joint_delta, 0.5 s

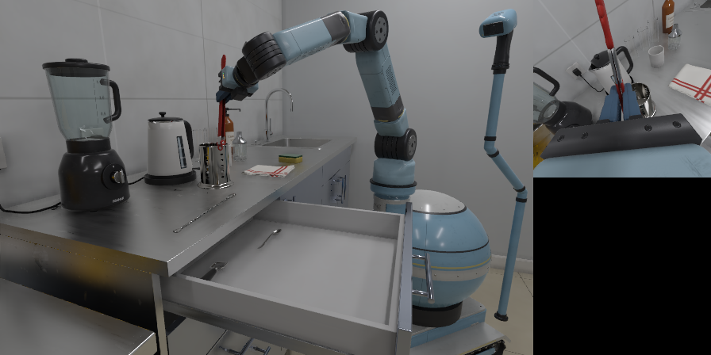R joints -27 34 -5 75 -64 88 -58, 903 103 426, 26 -89 -38, -96 -19 -19, 11. Camera 1121 1034 407, -34 -91 -23, -93 36 -2

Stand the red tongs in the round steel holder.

R524460460631344385458495
